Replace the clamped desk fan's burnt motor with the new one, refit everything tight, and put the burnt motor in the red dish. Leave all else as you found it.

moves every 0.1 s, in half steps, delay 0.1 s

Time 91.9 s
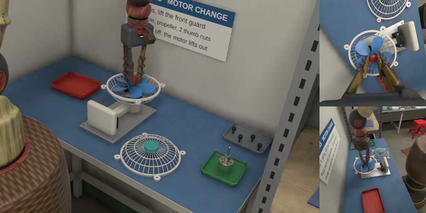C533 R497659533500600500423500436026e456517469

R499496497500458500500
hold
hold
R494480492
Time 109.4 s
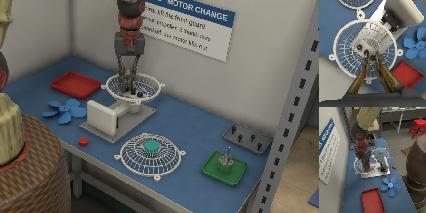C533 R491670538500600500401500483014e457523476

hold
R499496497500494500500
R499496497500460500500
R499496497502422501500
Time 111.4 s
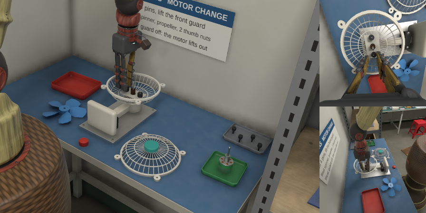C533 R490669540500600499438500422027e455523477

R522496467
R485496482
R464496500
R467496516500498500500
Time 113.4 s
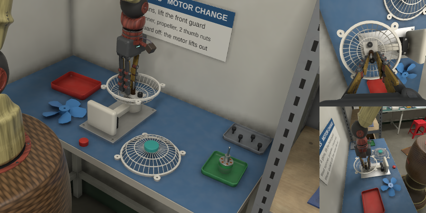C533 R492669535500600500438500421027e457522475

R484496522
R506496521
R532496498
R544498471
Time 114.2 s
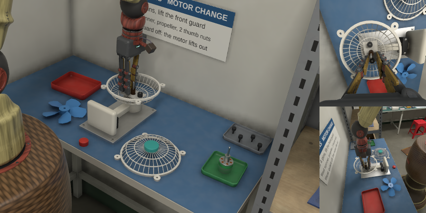C533 R492669535500600500438500421027e457522475

R480496508
R492498499
hold
hold
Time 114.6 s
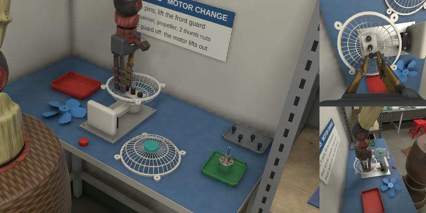C533 R489669538500600500438501421027e455521476

R503498510
R511498518
R532496500
R544498471
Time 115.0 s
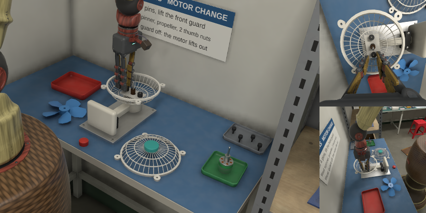C533 R490669540500600500439500421027e456523477

R522496467
R487496481
R466496499
R468496514
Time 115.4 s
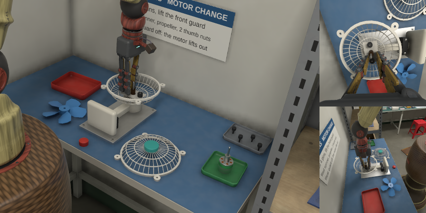C533 R492669535500600500438500421026e457522475

R483496524
R505496523
R532496498
R544498469
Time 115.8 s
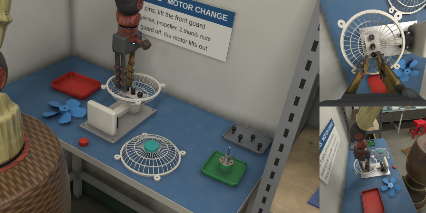C533 R490669540500600499439499421027e456523477

R521496469
R485496482
R465496498
R468496514
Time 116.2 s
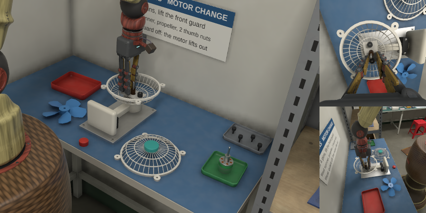C533 R492669535500600500438500421027e457522475

R484496522
R506496521
R532496498
R543498472
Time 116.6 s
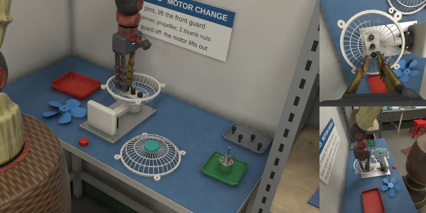C533 R490669540500600500439500421027e455523477

R520496479
R485496499
R475496504
hold
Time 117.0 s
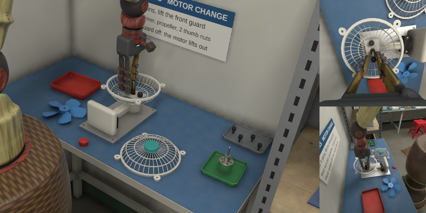C533 R492669538500600500439500421026e457522476

hold
hold
hold
hold
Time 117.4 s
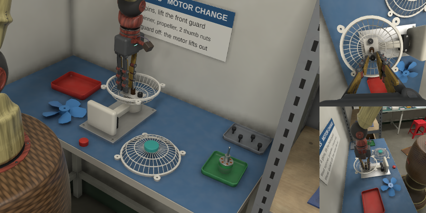C533 R491669538500600500439500421026e456522476

hold
hold
hold
R502498488
R500498481
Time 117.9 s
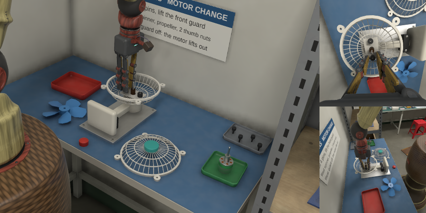C533 R491669538500600500439500421026e456522476

R491496490
R480494510
R484496522
R502496524
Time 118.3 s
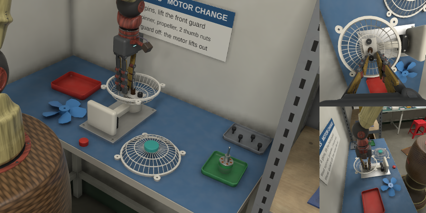C533 R490669537500600500438500421027e455522475

R530496500
R544498471
R521496469
R486498480
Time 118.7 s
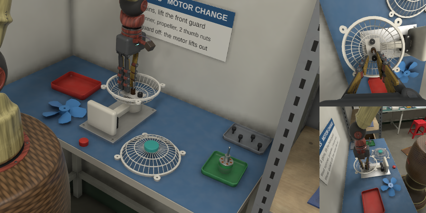C533 R494669537499600500438499421027e458523476

R465498498
R468496514
R483496524
R505496523
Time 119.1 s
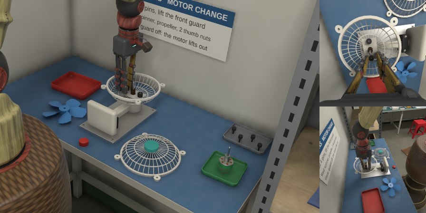C533 R490669537500600500438500421027e455522475

R532496498
R543498472
R520496479
R484496499503508499500
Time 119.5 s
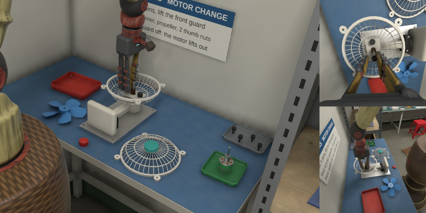C533 R494669537499600499438499421027e458523476

R475496506501542498500
R487496502499576497500
R499496496500594500500
R502496494500592500500
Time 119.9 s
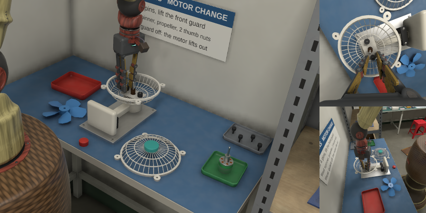C533 R491669538500600500418500443026e456522476

R502496494500558500500
R501496498
hold
R499498497500500500474
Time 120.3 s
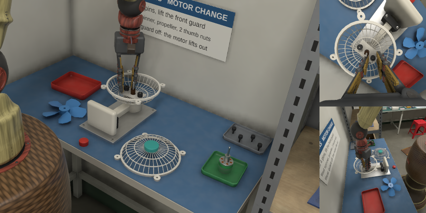C533 R491669538500600500401500483026e456522476

hold
hold
R501496498
hold
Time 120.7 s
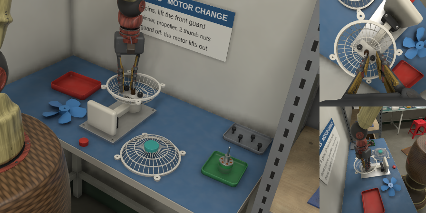C533 R491669538500600500401500483020e456522476

hold
hold
hold
hold
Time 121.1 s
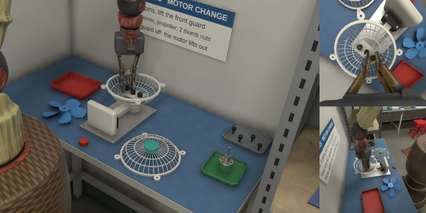C533 R491669538500600500401500483015e456522476

R501492498
R501490498502494501500
R499492497502460501500
R499496497500422500500
